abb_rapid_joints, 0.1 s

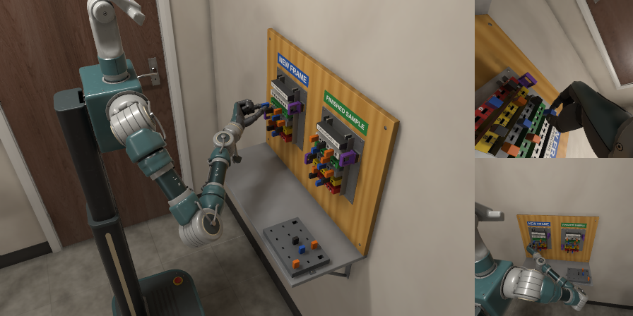R joints 21 40 -50 126 -44 -19 -17, 522 9 1185, 96 6 26, -6 100 -1, 0, tips 15 36 124, 16 56 125, 6 45 63, -10 43 56, -22 42 51. Torso joints 836. Base. Camera 10 -1183 1974, 26 74 -62, 94 -35 -3
MoveAbsJ [21.2,40.1,-49.8,125.9,-44.2,-19.4,-17.0], vmax, fine, tool0;
g_MoveTo 0.0;
Set_thumb [15.1,35.6,124.0];
Set_index [16.1,56.0,125.3];
Set_middle [6.4,45.2,62.8];
Set_ring [-10.4,43.2,55.7];
Set_little [-21.9,41.5,51.1];
Set_torso [835.5];
Set_base [0.0,0.0,0.0];

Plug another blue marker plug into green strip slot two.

MoveAbsJ [21.5,39.9,-49.8,125.3,-44.0,-19.1,-16.9], vmax, fine, tool0;
g_MoveTo 0.2;
Set_thumb [17.0,51.4,118.6];
Set_index [18.8,40.1,119.0];
Set_middle [6.4,45.2,63.2];
Set_ring [-10.7,43.6,55.4];
Set_little [-21.1,40.7,51.8];
Set_base [0.2,0.0,0.0];
